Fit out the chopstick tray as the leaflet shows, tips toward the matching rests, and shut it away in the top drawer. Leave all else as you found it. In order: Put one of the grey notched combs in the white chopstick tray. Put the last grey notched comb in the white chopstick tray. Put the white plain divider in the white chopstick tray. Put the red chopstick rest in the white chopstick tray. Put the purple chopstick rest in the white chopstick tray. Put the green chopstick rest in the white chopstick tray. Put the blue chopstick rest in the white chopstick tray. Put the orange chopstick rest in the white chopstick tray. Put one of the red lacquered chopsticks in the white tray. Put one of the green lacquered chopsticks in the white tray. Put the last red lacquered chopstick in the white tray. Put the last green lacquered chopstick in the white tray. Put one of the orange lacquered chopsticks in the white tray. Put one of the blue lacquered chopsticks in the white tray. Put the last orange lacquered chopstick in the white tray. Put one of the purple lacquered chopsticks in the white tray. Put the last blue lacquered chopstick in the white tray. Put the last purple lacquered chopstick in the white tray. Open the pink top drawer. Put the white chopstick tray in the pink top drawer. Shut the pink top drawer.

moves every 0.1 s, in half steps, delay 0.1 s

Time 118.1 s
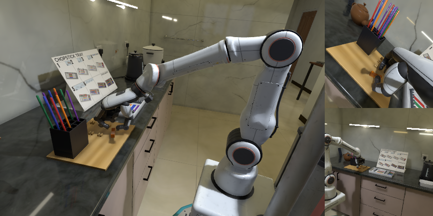C524 R455604419488599500401488491012t525543655i525590656m509562605r486557594l469556584e584507391

R501520498t499503500i500496500
R501510498500500500500t499504500
R503502499t500504500i501495500
Rt500503500i500495500
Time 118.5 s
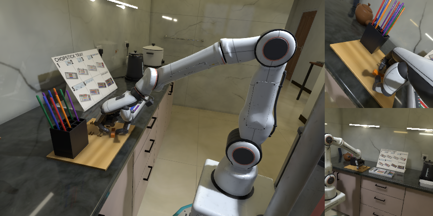C524 R455609419488599499402488487008t524546655i525588656m509562605r486557594l469556584e581507392

Rt500503500i500495500
Ri500495500
Rt500503500i500495500
Rt500504500i500499500
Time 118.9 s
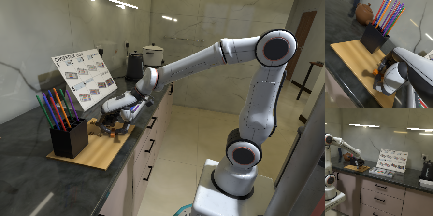C524 R455608419488599499402488487002t524549655i525583657m509562605r486557594l469556584e582507392

Rt501501499i501498499
Rt501502498i501497498m500500497r500500497l501500498
Rm500500495r500500496l501501496
Rt500504498i500495498r500500496
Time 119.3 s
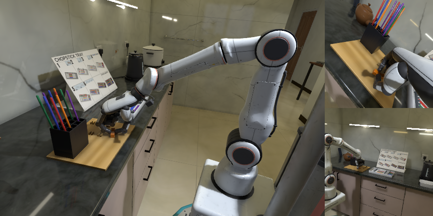C524 R455608419488599499402488487001t524550655i526582657m509562605r486557594l469556584e582507392

Rm500500496r500501496l500501497
Rt500505498m500500496r500501496l500500497
Rt501506498i501494498m500500496r500501496l500501497
R501492503i501494497m500500496r500501496l500501497
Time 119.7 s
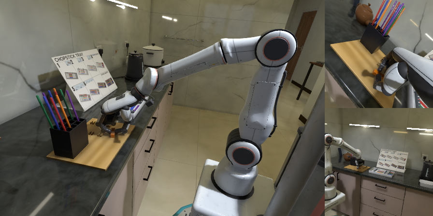C524 R455608419488599499402488487001t524550654i526581657m509562598r486558588l469557579e582507392

R499470504t501507497i501493497m500500496r500501496l500501497
R502452516
R506448542500504500500t501509496i502492496m500501496r500501497l500501497
R508456572498506499500
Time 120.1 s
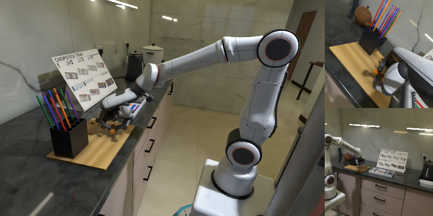C524 R455603420488599499402488487001t524549655i526581657m509562593r486559583l469558575e583507392

R509464589499506497500m500501497r499502498
R511472600499508497500
R511478603499510497500
R511486603501510498500
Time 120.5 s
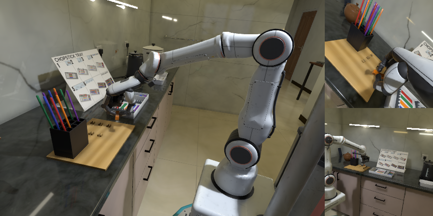C524 R456595438488599499401488492001t524550655i526581657m509563590r485560580l469559573e580507393

R510494602502510497500
R511498603502510497500
R511500603501510498500m500501499r500501499l501500499
R511498603501512498500
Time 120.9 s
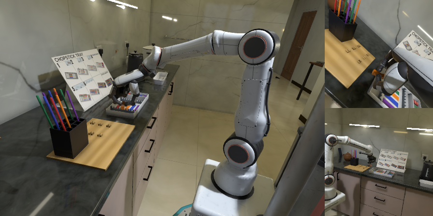C524 R459593461490600499400490500001t524550655i526581657m509563590r485560580l469559573e573508400

R511498603502512497500
R511498603502512497500
R511500603503510499500
R511500600503510499500
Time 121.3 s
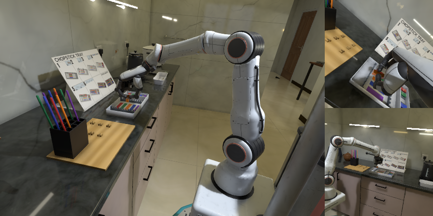C524 R461593480492600499401492507002t524550655i526581657m509564589r486561580l469559572e566511411

R511498600501512498500
R511498600502510497500
R511504600504510498500
R510510595503508499500
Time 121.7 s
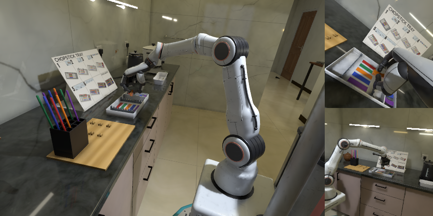C524 R463593506494600500401494515002t524550655i526581657m509564589r486561580l469559572e561516423

R508516582502508501500
R509520570503506499500
R507522559503504499500
R505518544503504499500
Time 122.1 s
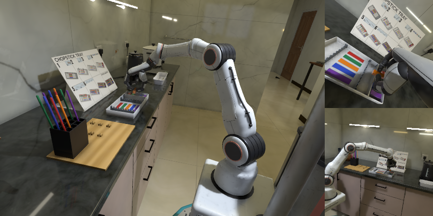C524 R465597525495600500402495521002t524550655i526581657m509564589r486561580l469559572e556523436

R503510521
hold
hold
R499496497502500501500
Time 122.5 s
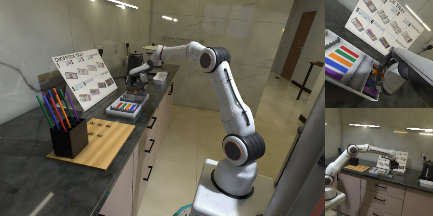C524 R466600531495600501403495522002t524550655i526581657m509564589r486561580l469559572e555527440

R501502498502502501500
R500518500502506501500
R500528500500506500500
R501528498500504500500
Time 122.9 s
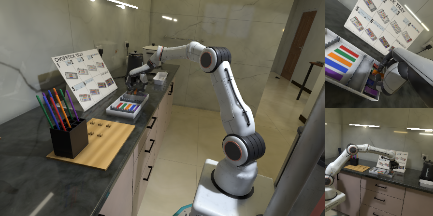C524 R466601531495600502403495524002t524550655i526581657m509564589r486561580l469559572e555526439

R501522498
R501518498
R501514498
R501506498
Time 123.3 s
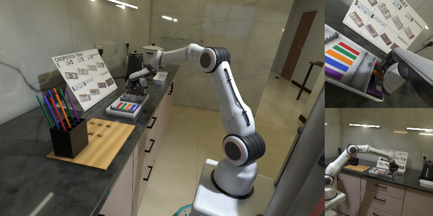C524 R466607532495600501404495526002t524550655i526581657m509564589r486561580l469559572e555527440

R501500498
Rt502508497
hold
Rt501505498i500495497
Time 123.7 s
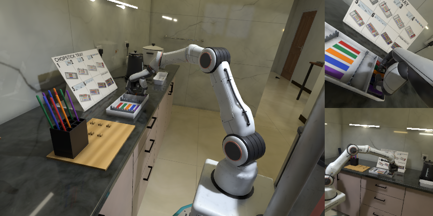C524 R466608532495600502404495526002t524550655i527581657m509564589r486561580l469559572e554527440

Rt500501499i500499499
Rt500499500i500501500
Rt500499500i501502500
Rt500498500i500503500
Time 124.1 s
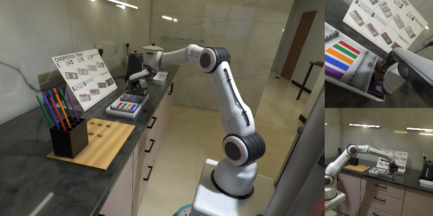C524 R466608532495600502404495526002t524549655i526581657m509564589r486561580l469559572e554527440

Rt500497500i500503500
Rt500495500i499506500m500499504r500499502l500499502
Ri499504500m500499508r500500505l501496504
Rm500499508r500498505l501497507
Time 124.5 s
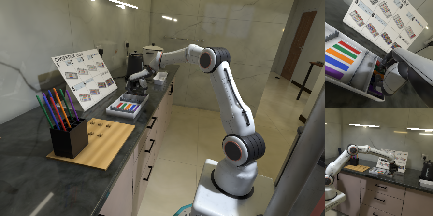C524 R465608532495600502404495526007t524546655i526585657m509564590r486561580l469559572e554527440

Rt500498500m499500509r500495506l501499504
Rm499499508r500497506l501500503
Rm500499507r500498505l500501505
Rm500500503
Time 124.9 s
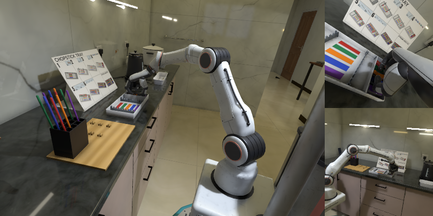C524 R466608532495600502404495526010t524544654i525587657m509563600r486557587l469556578e554527440

Rm500500502r500500503l500500502
Rr500500503l501499502
Rr500501502
Rt501500501r500501502
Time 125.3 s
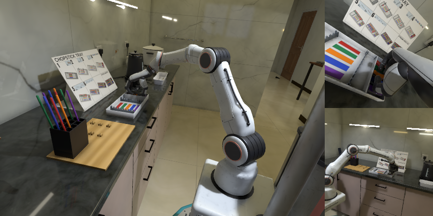C524 R466608532495600502404495526010t524543654i525588657m509562605r486556592l469556583e554527440

R501498496t501501501
hold
R501498496
hold
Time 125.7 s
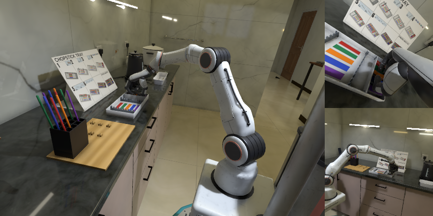C524 R465608531495600502404495526009t525544655i525588657m509562605r486557594l470556584e554527440

hold
hold
R501494498
R501480498e500482500
R502464497t500501500e500464500
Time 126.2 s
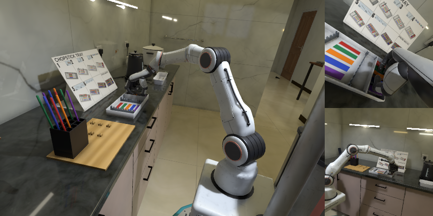C524 R465608531495600501404495526009t525544655i525588657m509562605r486557594l470556584e554527440

R503450499e501456498
R503446499e501458498
R501448498e500458500
R501452498e500458500
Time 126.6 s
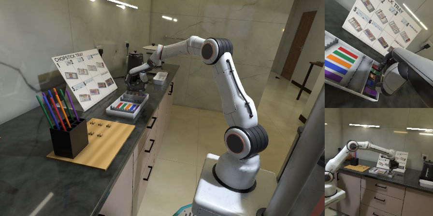C524 R466597531495600502404495526009t525545655i525588657m509562605r486557594l470556584e555518439

R501458498e499460502
R501458498e500460500
R501460498e500460500
R501458498e500460500
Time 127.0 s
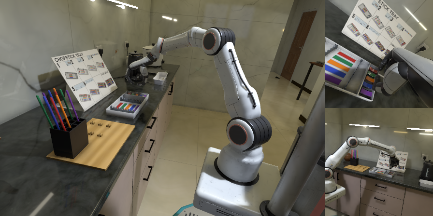C524 R466588531495600502404495526009t525545655i525588657m509562605r486557594l470556584e555509439

R501460498e500460500
R501468498e499460502
Re499476502
hold
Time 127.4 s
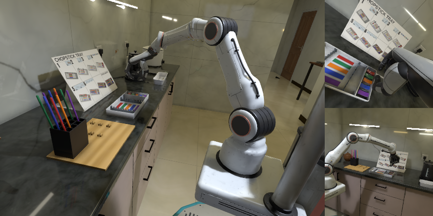C524 R466581531495600502404495526009t525545655i525588657m509562605r486557594l470556584e555500439

hold
R502494497
hold
Ri499500500
